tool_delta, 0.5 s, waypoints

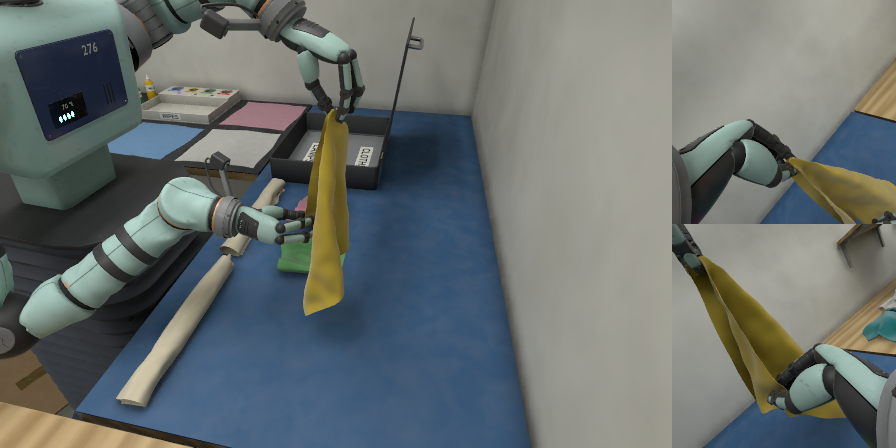R -37 355 505, 87 21 45, 46 0 -89, 0, tips 13 29 105, 18 41 105, 4 41 106. L 0 175 489, 16 98 -6, -93 17 32, 0, tips 12 -35 103, 18 -46 105, 3 -44 104. Base. Camera 527, 0 58 81, 100 0 0

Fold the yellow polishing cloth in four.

Rt501517494i499492496m500498497 L500500500t502489496i499509496m500502500 B500500500
